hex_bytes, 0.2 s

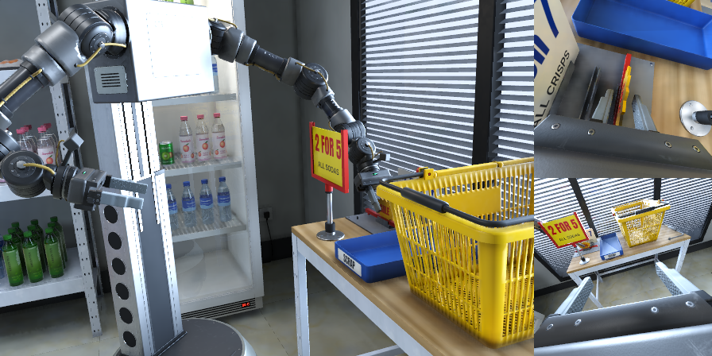R -269 232 874, 94 30 18, 19 -2 -98, 110. L 338 450 1371, 20 74 -64, -95 -1 -31, 34. Base. Camera 505, -1 24 97, 100 6 0

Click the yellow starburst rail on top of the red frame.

8008008008008008000007FD8058A4800800800B07800800800
